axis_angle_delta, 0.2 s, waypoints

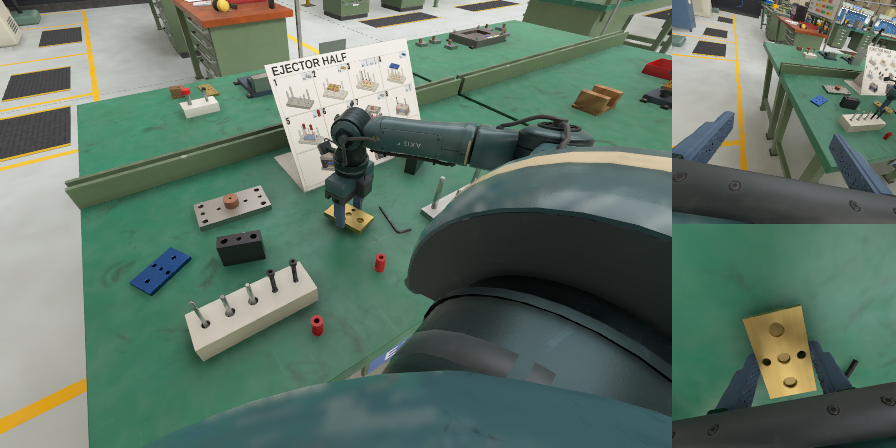R 417 -439 24, 0 -1 -100, 11 -99 1, 56. L 278 390 265, 79 -53 -32, -56 -83 0, 110. Base. Head -46 45. Camera 87 -59 497, 49 -50 -71, -72 -70 0

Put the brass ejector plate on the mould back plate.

right position: -0.7 -0.9 4.6; rotation: 0.06 -0.05 1.00 2.8; gripper: 4.0
left position: -0.1 0.1 0.0; rotation: -0.52 -0.81 0.26 0.1
base: 0.0 0.0 0.0
